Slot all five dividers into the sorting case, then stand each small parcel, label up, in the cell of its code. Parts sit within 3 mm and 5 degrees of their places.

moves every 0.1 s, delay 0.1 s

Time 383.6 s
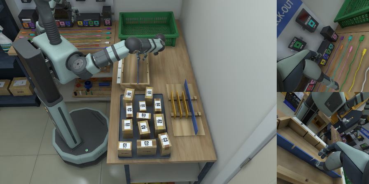C550 R514745525490599500406491534016t512525605i520553605m505554605r492534555e498677472 L384726624500600500469500405081t513510603i518411604m503411605r489410602e382634548

R532500464500537499500
R532500463500537499500
R532499463500537499500
R532499463500537499500
R531499464500537499500
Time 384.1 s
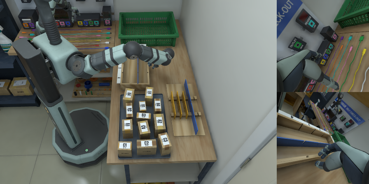C550 R530746508492600506442491581016t512525605i520553605m505554605r492534555e497671457 L384726624500600500469500405081t513510603i518411604m503411605r489410602e382634548

R531499464500537499500
R531499465500537499500
R531499465499537499500
R531499464499537499500
R531499465499537499500
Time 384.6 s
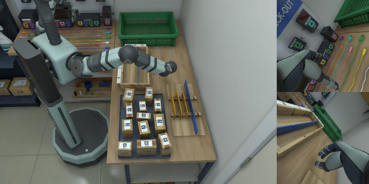C550 R547746490498600509505491599016t512525605i520553605m505554605r492534555e492665444 L384726623500600500469500405081t513510603i518411604m503411605r489410602e382634548

R531499465499537499500
R532499465499537499500
R532499465500537499500
R531499465499537499500
R531499465499537499500
